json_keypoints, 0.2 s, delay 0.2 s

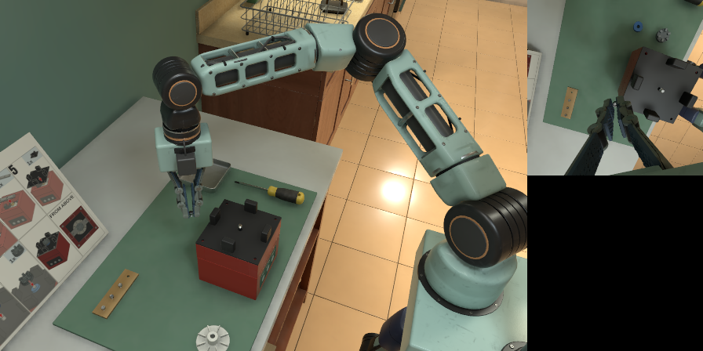R 555 50 215, -2 1 -100, -82 -57 1, 8. Base. Camera 223 575 855, 24 -70 -67, -93 -36 5
{"arm": {"points": [556.8, 49.5, 334.6, 566.3, 58.1, 214.5, 543.6, 42.6, 214.8]}, "base": [0.0, 0.0, 0.000]}

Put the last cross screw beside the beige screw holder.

{"arm": {"points": [642.5, 108.1, 285.5, 652.3, 108.8, 165.5, 632.3, 108.5, 165.6]}}
